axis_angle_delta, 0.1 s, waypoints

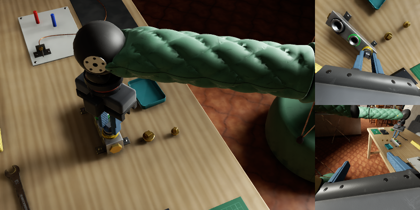R 627 -167 260, 10 92 -38, 97 0 26, 110. L 1031 345 70, 0 0 -100, -65 76 0, 23. Camera 1067 824 693, -18 -62 -76, -97 25 2

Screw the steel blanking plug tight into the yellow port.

right position: 0.0 -0.1 0.0
left position: 0.2 -0.1 -0.1; rotation: 0.00 0.00 1.00 25.9
